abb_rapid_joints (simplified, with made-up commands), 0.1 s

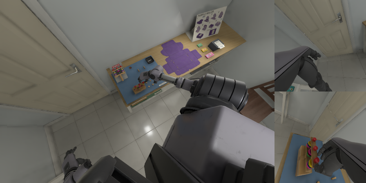R joints -20 32 94 54 -41 -39, 341 -415 983, 1 -2 -100, 88 47 0, 26, tips 15 28 124, 23 72 126, 5 66 126, -11 40 66, -27 38 59. L joints -14 6 128 4 -77 4, 392 288 1165, 0 0 -100, -100 0 0, 96, tips 15 12 123, 26 -105 124, 5 -106 125, -16 -106 122, -40 -102 103. Torso joints 776. Base. Camera 187 -45 1861, 16 -27 -95, -86 -51 0
T_ROB_R: MoveAbsJ [-19.9,32.3,93.6,53.8,-40.9,-39.1], v10, fine, tool0;
T_ROB_R: g_MoveTo 26.4;
T_ROB_R: Set_thumb [15.3,27.7,124.4];
T_ROB_R: Set_index [22.7,71.7,126.4];
T_ROB_R: Set_middle [5.0,66.4,125.6];
T_ROB_R: Set_ring [-11.3,40.4,65.7];
T_ROB_R: Set_little [-27.1,37.7,59.4];
T_ROB_L: MoveAbsJ [-13.7,6.3,128.0,4.1,-77.1,4.0], v10, fine, tool0;
T_ROB_L: g_MoveTo 96.0;
T_ROB_L: Set_thumb [15.0,12.0,123.1];
T_ROB_L: Set_index [25.9,-105.4,124.4];
T_ROB_L: Set_middle [5.0,-106.2,125.3];
T_ROB_L: Set_ring [-16.1,-106.4,121.7];
T_ROB_L: Set_little [-39.7,-102.0,103.2];
Set_torso [776.2];
Set_base [0.0,0.0,0.0];

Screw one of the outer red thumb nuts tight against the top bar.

T_ROB_R: MoveAbsJ [-17.2,34.9,90.7,66.8,-48.6,-57.2], v600, fine, tool0;
T_ROB_R: g_MoveTo 23.0;
T_ROB_R: Set_thumb [15.3,27.8,124.4];
T_ROB_R: Set_index [21.7,64.7,125.4];
T_ROB_R: Set_middle [5.0,66.3,125.7];
T_ROB_R: Set_ring [-11.6,39.9,65.2];
T_ROB_R: Set_little [-27.3,37.6,59.5];
T_ROB_L: MoveAbsJ [-14.2,6.8,128.2,4.3,-77.1,4.3], v20, fine, tool0;
Set_base [0.2,-0.1,0.0];
